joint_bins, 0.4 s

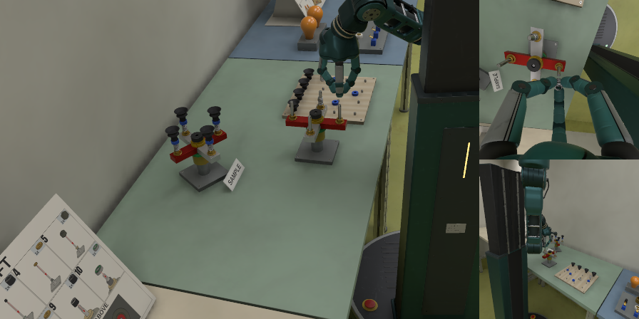R joints -123 -2 127 -37 -103 -131, -23 276 199, 0 0 -100, -54 -84 0, 8, tips 0 -13 152, 10 6 152, -11 6 152. Torso joints 813. Base. Camera -1213 316 877, 79 15 -59, 10 -99 -12

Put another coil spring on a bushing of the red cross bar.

130 124 122 132 136 133 0 128 128 128 128 128 128 128 128 128 128 128 128 128
